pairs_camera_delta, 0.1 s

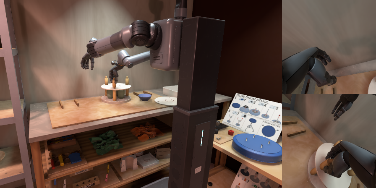R -208 -99 1352, -3 96 28, -66 -23 72, 20, tips 16 27 123, 25 63 125, 6 64 125, -13 57 121. L -426 -215 1445, -3 97 25, 77 18 -61, 49, tips 17 -14 123, 27 -80 124, 6 -79 124, -16 -80 121. Base. Camera 1240, 2 -97 -25

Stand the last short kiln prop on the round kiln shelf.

R: position x=+0 y=+4 z=+1 grip=-15 thumb thumb_x=+2 thumb_y=+18 thumb_z=-5 index index_x=-1 index_y=-12 index_z=-4 middle middle_x=+0 middle_y=-8 middle_z=-3 ring ring_x=+0 ring_y=+0 ring_z=+0 | L: position x=+0 y=+0 z=+0 thumb thumb_x=+0 thumb_y=+0 thumb_z=+0 index index_x=+0 index_y=+0 index_z=+0 middle middle_x=+0 middle_y=+0 middle_z=+0 ring ring_x=+0 ring_y=+0 ring_z=+0 | base forward=+0 left=+0 turn_left=+0.0
